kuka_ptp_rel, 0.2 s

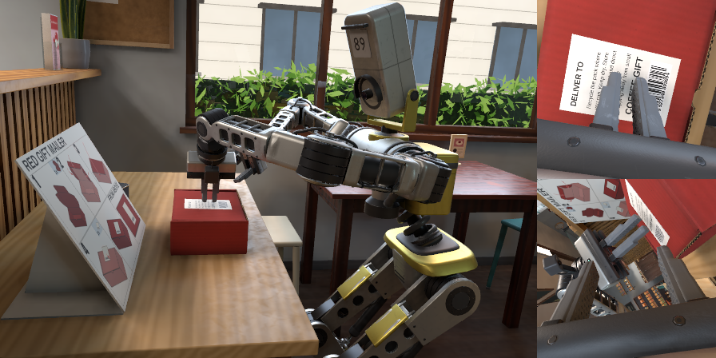R joints 125 68 -131 135 -2 -9 25, 431 -91 147, 58 78 -23, -37 0 -93, 60. L joints 103 26 -93 80 -64 75 -38, 503 25 101, 0 -42 -91, -100 1 0, 13. Torso joints 227. Base. Camera 565 1104 424, -18 -95 -25, -98 17 5

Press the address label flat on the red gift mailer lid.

R: PTP_REL {A1 6.88, A2 6.06, A3 -5.33, A4 -5.87, A5 0.58, A6 16.83, A7 -1.27}
L: PTP_REL {A1 -0.74, A2 0.12, A3 -0.29, A4 0.34, A5 -0.52, A6 -0.72, A7 -0.08}
